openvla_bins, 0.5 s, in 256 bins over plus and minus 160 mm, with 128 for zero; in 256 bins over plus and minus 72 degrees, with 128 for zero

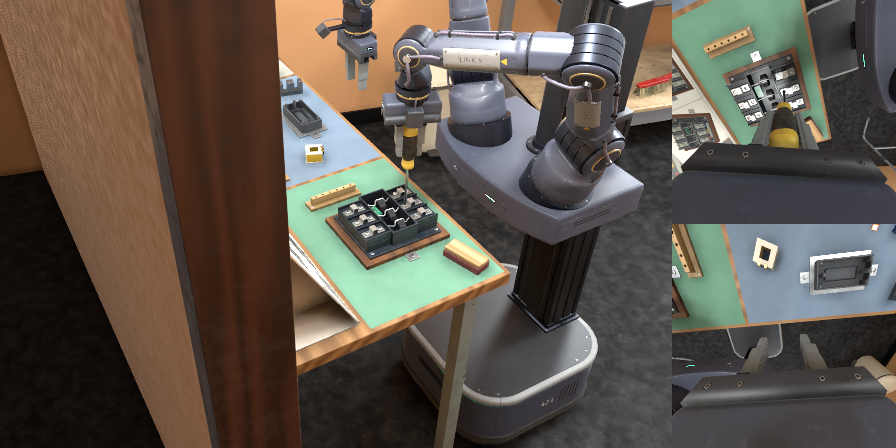R 49 -348 1795, 1 77 64, -48 -56 67, 45. L 148 -153 1512, 1 77 64, 100 -7 7, 29. Base. Camera 1915, 0 -77 -64

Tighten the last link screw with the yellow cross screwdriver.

128 128 128 128 128 128 105 128 122 123 128 109 112 1 128 128 128
